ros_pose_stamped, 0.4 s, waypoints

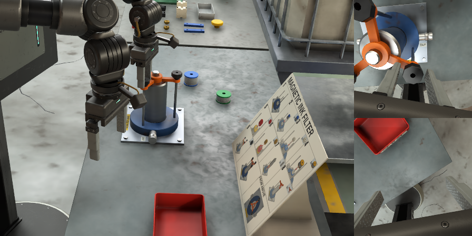R 564 -267 283, 0 0 -100, 0 -100 0, 110. L 443 169 198, 0 0 -100, 8 -100 0, 44. Base. Camera 1044 -1108 947, -30 79 -53, 92 39 5
right_pose: {position: {x: 0.5642, y: -0.2665, z: 0.2825}, orientation: {x: -1.000, y: 0.000, z: 0.001, w: 0.000}}
right_gripper: {position: 0.1100}
left_pose: {position: {x: 0.4431, y: 0.1692, z: 0.1983}, orientation: {x: 0.999, y: 0.040, z: 0.000, w: 0.000}}
left_gripper: {position: 0.0436}
base: {forward: 0.0000, left: 0.0000, turn_left: 0.000}

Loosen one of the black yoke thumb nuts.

right_pose: {position: {x: 0.5634, y: -0.2665, z: 0.2830}, orientation: {x: -1.000, y: 0.000, z: 0.000, w: 0.000}}
left_pose: {position: {x: 0.4425, y: 0.1694, z: 0.1963}, orientation: {x: 0.999, y: 0.040, z: 0.000, w: 0.000}}
left_gripper: {position: 0.0022}
